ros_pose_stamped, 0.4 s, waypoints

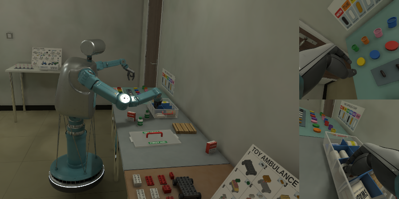R 650 -114 834, -10 32 -94, 74 66 15, 0, tips 15 37 124, 16 55 125, 7 44 68. L 544 656 892, 1 0 -100, -98 -21 -1, 12, tips 15 -28 124, 15 -66 126, 6 -43 74. Base. Camera 162 -1910 1482, 22 93 -30, 98 -21 7
right_pose: {position: {x: 0.6502, y: -0.1143, z: 0.8339}, orientation: {x: -0.391, y: -0.904, z: -0.131, w: 0.111}}
right_gripper: {position: 0.0000}
right_thumb: {thumb_x: 0.0150, thumb_y: 0.0367, thumb_z: 0.1240}
right_index: {index_x: 0.0164, index_y: 0.0547, index_z: 0.1250}
right_middle: {middle_x: 0.0067, middle_y: 0.0441, middle_z: 0.0678}
left_pose: {position: {x: 0.5439, y: 0.6560, z: 0.8918}, orientation: {x: -0.777, y: 0.630, z: -0.003, w: 0.001}}
left_gripper: {position: 0.0122}
left_thumb: {thumb_x: 0.0150, thumb_y: -0.0276, thumb_z: 0.1244}
left_index: {index_x: 0.0150, index_y: -0.0663, index_z: 0.1258}
left_middle: {middle_x: 0.0062, middle_y: -0.0432, middle_z: 0.0741}
base: {forward: 0.0000, left: 0.0000, turn_left: 0.000}

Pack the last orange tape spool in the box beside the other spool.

right_pose: {position: {x: 0.6510, y: -0.1141, z: 0.8727}, orientation: {x: -0.392, y: -0.904, z: -0.131, w: 0.112}}
right_gripper: {position: 0.0001}
right_thumb: {thumb_x: 0.0160, thumb_y: 0.0474, thumb_z: 0.1211}
right_index: {index_x: 0.0180, index_y: 0.0452, index_z: 0.1214}
right_middle: {middle_x: 0.0068, middle_y: 0.0442, middle_z: 0.0634}
left_gripper: {position: 0.0120}
left_thumb: {thumb_x: 0.0148, thumb_y: -0.0275, thumb_z: 0.1245}
left_index: {index_x: 0.0148, index_y: -0.0660, index_z: 0.1257}
left_middle: {middle_x: 0.0061, middle_y: -0.0432, middle_z: 0.0742}
base: {forward: 0.0001, left: -0.0002, turn_left: 0.000}
